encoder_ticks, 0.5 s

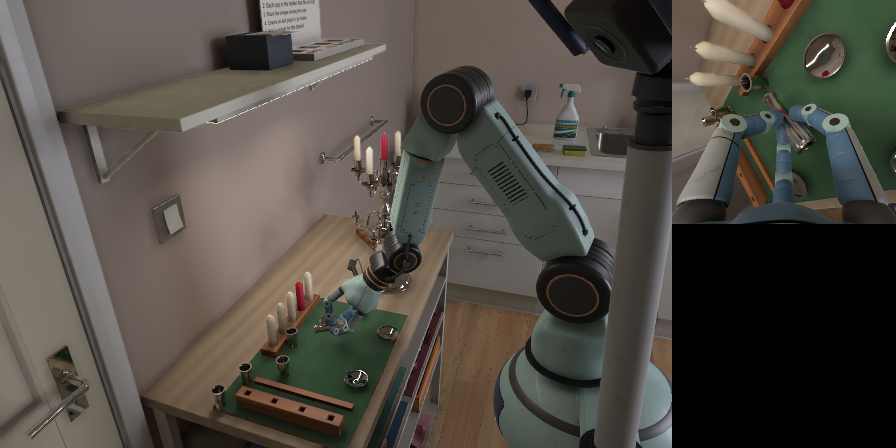R joints 12 29 135 140 30 18, 474 -24 71, 60 19 -78, -77 -15 -62, 11, tips 0 -9 145, 13 8 147, -14 7 147. Torso joints 309. Base. Camera 82 816 775, 37 -82 -43, -92 -39 -4
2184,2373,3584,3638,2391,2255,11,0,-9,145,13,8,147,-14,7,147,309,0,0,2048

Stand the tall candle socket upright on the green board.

2287,2402,3426,2924,2527,2681,0,0,-8,144,-9,3,135,8,2,135,310,0,0,2048
